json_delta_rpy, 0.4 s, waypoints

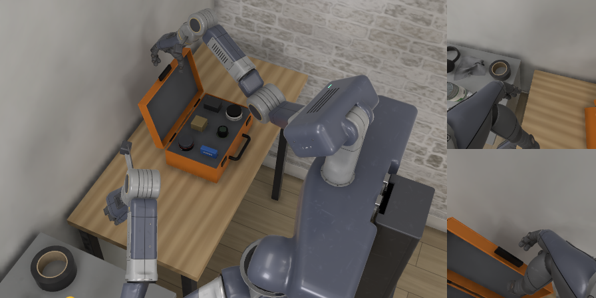R 687 -434 1103, 3 0 -100, 100 -1 3, 71, tips 15 4 125, 24 90 126, 7 89 125, -10 41 66, -21 39 60. L 498 81 1139, -3 -59 -81, -76 -52 40, 96, tips 15 12 123, 21 -106 124, 4 -106 125, -13 -107 122, -28 -104 102. Base. Camera -43 728 2324, 27 -58 -77, -90 -43 1

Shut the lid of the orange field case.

{"right": {"position": {"x": 0.3, "y": 1.3, "z": -0.9}, "rotation": {"roll": 0.1, "pitch": -0.4, "yaw": 0.5}, "thumb": {"thumb_x": -0.1, "thumb_y": 0.3, "thumb_z": 0.0}, "index": {"index_x": 0.0, "index_y": 0.2, "index_z": 0.0}, "middle": {"middle_x": 0.0, "middle_y": 0.2, "middle_z": 0.0}, "little": {"little_x": 0.9, "little_y": 0.2, "little_z": -0.3}}, "left": {"rotation": {"roll": 0.0, "pitch": -0.1, "yaw": 0.0}}}
